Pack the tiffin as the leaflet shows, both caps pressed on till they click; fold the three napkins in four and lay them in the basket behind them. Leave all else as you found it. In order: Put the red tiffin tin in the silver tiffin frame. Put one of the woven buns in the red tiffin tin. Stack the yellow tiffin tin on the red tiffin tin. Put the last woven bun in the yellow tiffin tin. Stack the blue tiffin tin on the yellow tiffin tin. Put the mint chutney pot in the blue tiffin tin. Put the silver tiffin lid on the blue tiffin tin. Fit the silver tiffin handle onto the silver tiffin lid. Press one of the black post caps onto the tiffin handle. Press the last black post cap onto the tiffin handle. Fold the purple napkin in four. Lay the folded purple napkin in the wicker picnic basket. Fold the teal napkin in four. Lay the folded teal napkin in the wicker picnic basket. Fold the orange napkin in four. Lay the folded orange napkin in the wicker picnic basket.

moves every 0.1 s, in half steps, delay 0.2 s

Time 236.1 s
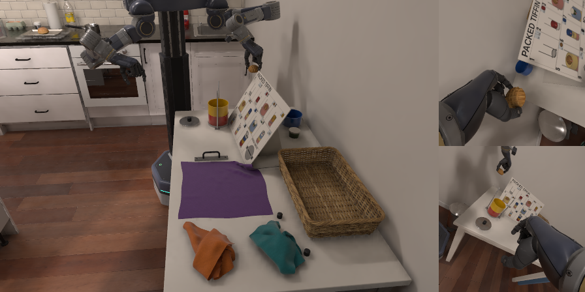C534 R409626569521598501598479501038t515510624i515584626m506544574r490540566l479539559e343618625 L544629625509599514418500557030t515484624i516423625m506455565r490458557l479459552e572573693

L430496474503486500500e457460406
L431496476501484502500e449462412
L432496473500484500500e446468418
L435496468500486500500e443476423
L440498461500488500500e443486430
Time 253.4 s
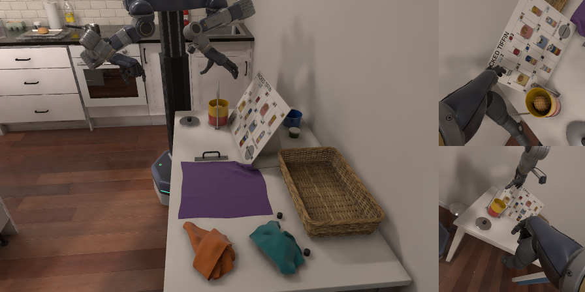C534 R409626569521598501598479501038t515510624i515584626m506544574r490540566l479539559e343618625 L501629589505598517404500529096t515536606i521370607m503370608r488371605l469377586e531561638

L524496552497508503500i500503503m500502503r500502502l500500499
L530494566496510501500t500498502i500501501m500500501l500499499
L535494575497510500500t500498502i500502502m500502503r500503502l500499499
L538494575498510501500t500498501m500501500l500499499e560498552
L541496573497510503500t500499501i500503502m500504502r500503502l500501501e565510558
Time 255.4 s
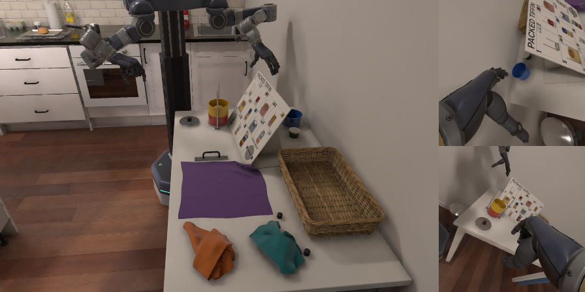C534 R409626570521598501598479501038t515510624i515584626m506544574r490540566l479539559e343618625 L559636628507600505434500575096t515528614i521378614m504377615r488379613l471383592e572581717

L559542471499522498500t500499500i500502501l500501501e501526494
L560542469498522501500t501497502i500503502m500502501e502526493
L559542468498520501500t500500501i500500501m500502502r500501501l500501501e503526485
L551542461499520498500t500498501i500501500m499500500e506522472
L545542453499520498500t500495502i500502500m500501500r500502501l500501501
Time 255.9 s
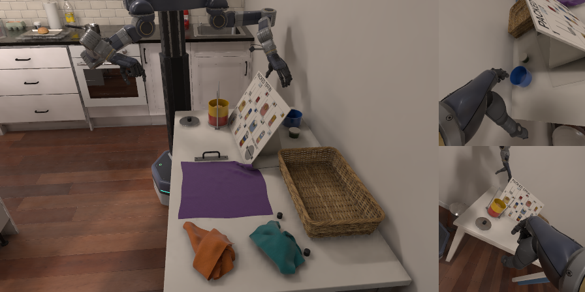C534 R409626569521598501598479501038t515510624i515584626m506544574r490540566l479539559e343618625 L576648619507600504452500587096t515525615i521383617m504380616r488380614l471384593e572587718

L534540444497516500500t500499500i500501500
L526538437497512500500t500498501i500502501m500501501
L521538434499510498500t500497501i500502501m500501501e501524432
L518534434499510498500t500502500i500499500m500502502l500501501e497522430
L513532440497510500500t500501500m500499500e494526438
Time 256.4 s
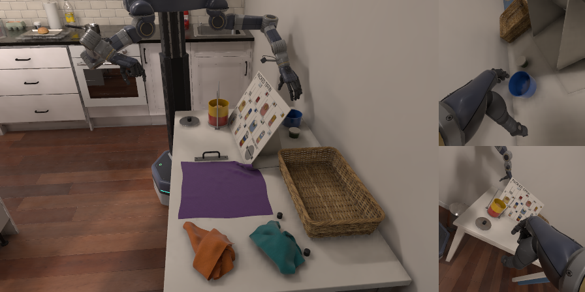C534 R409626569521598501598479501038t515510624i515584626m506544574r490540566l479539559e343618625 L587658607508600502465501594096t515521617i521384618m504382617r488382615l471385594e573595707

L511528450497508500500t500497502i500501501m500501500e493522447
L508518465499506498500t500501500i501500500m500501501
L504510479m500501501
L502502490
Li500499500
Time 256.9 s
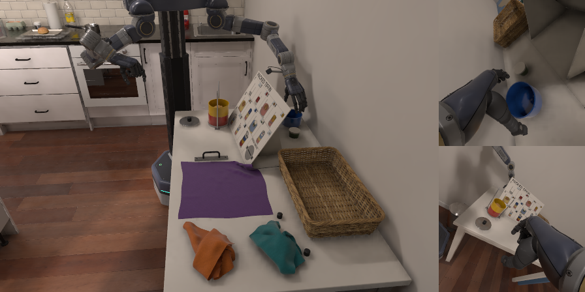C534 R409626569521598501598479501038t515510624i515584626m506544574r490540566l479539559e343618625 L592667591509600501474501597096t515520619i521385619m504383618r488382615l472386595e572600692

L498498501
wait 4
L498498501
hold
hold
hold
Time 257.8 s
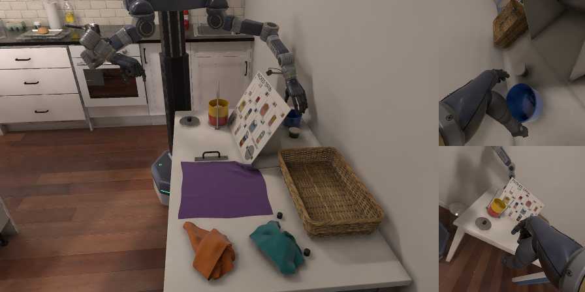C534 R409626569521598501598479501038t515510624i515584626m506544574r490540566l479539559e343618625 L592668589509600501474502597096t515522618i521383618m504383619r488382615l472386595e571601690

L498502501
L498504501
L500510503
L500516503
L498520501
L500522500
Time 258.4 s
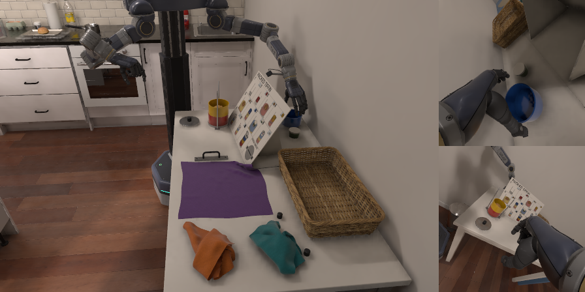C534 R409626569521598501598479501038t515510624i515584626m506544574r490540566l479539559e343618625 L592670589509600501474502597096t515522618i521383618m504383619r488382615l472386595e571602690

L501522502
L498522501
L498520501
L500516500
L500512500498500501500
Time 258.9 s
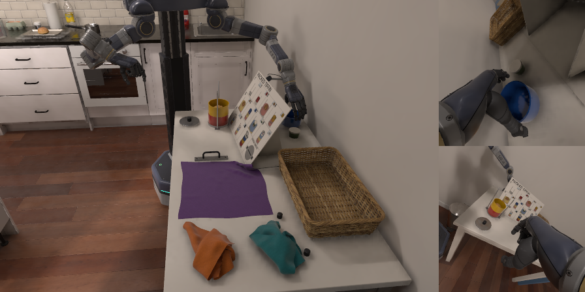C534 R409626569521598501598479501038t515510624i515584626m506544574r490540566l479539559e343618625 L592676589509600501474502597096t515522618i521383618m504383619r488382615l472386595e570605689

L498506501
hold
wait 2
Lt500496502i500506503m500504502r500503503l500504503
Lt500495503i500507504m500505503r500504503l500505504
Lm500505503r500505503l500505503
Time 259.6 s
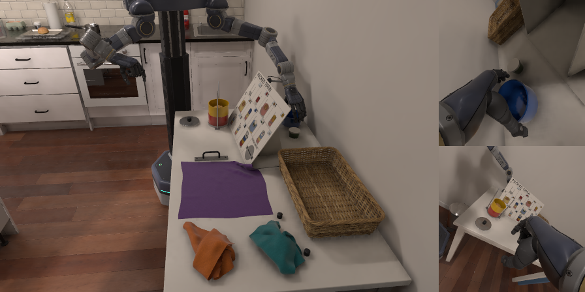C534 R409626569521598501598479501038t515510624i515584626m506544574r490540566l479539559e343618625 L592678588508600500474502597096t515522618i521383618m504383619r488382615l472386595e569607688

Li500505503m500504503r500506503l500504503
Lt500495503i500505503m500504503r500505503l500506504
Lt500495503i500506503m500505503r500505503l500504503
Lt500494502i500506502m500506501r500505502l501505503
Lt500498500i500501500m500506500r499506501
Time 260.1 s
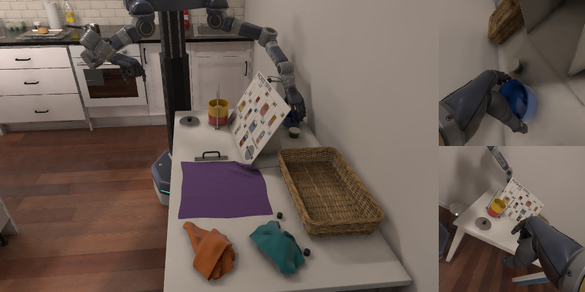C534 R409626569521598501598479501038t515510624i515584626m506544574r490540566l479539559e343618625 L592678588508600500474502597096t515517621i521392623m504390624r488390620l471393601e569607688

Lm500505500l500503502
L500500503i500498499m500506500r500505500l500503502
Lt500501500m500506501r500505500l500503502
Lt500497501i499500500m500502501r500503500l500501501
Lt500487503i499505502m500502501
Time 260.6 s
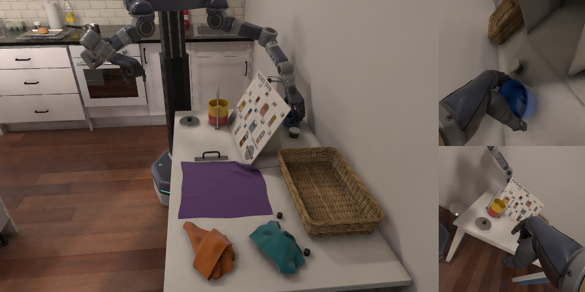C534 R409626569521598501598479501038t515510624i515584626m506544574r490540566l479539559e343618625 L592678588508600500474502597096t515514622i521394624m504398625r487398622l472399604e569607688

Lt501479504i499509502m500504500
Lt500481503i500509502m500507500
Lt499481504i500514504m500515500r501505501l500501500
Lt499480504l500503501
hold
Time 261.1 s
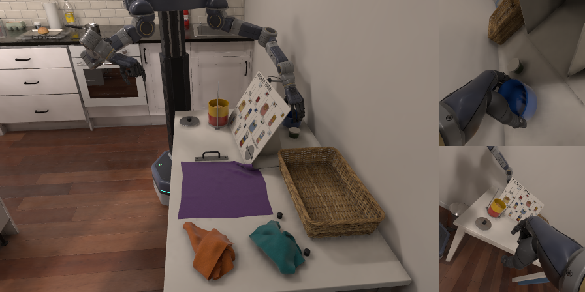C534 R409626570521598501598479501038t515510624i515584626m506544574r490540566l479539559e343618625 L593678589508600500474502597096t516509623i521396624m504396625r487399621l472402606e569607689

Lt499476505i500512503m501512500r500502500
hold
hold
L500496503
L501486504502502499500e504484499
